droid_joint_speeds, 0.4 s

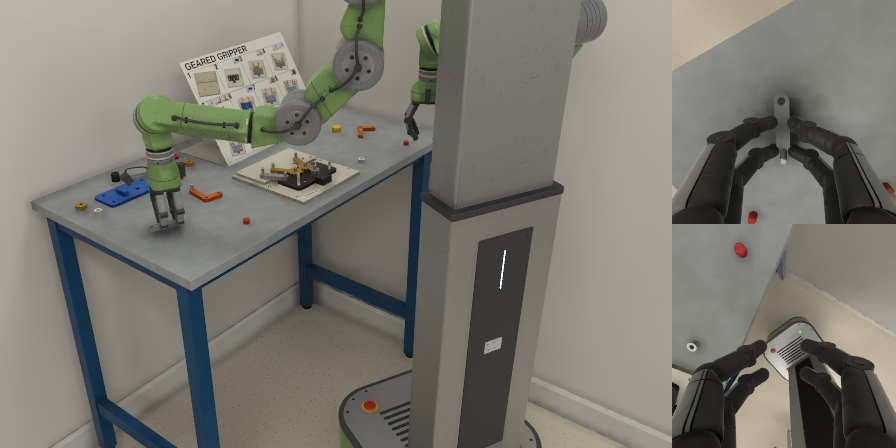R joints -11 -49 67 84 134 129 -89, 343 -140 90, 0 1 -100, -59 -81 -1, 36, tips 19 -26 147, 18 26 146, -18 27 147, -18 -26 147. L joints 60 2 31 64 140 119 -101, 300 574 23, 0 0 -100, 100 -2 0, 9, tips 18 10 146, 18 -15 146, -18 -13 146, -18 13 146. Torso joints 830. Base. Camera -1126 855 776, 79 -39 -48, -45 -90 -1

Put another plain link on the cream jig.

[0.01, -0.01, 0.00, 0.01, 0.00, 0.00, -0.01, 0.71, 0.000, 0.000, 0.000, 0.000, 0.000, 0.000, 0.000, 0.000, 0.000, 0.000, 0.000, 0.000, -0.01, -0.05, 0.14, 0.04, -0.14, 0.21, -0.12, 1.00, 0.000, 0.000, 0.000, 0.000, 0.000, 0.000, 0.000, 0.000, 0.000, 0.000, 0.000, 0.000, 0.000, 0.000, 0.000, 0.000]
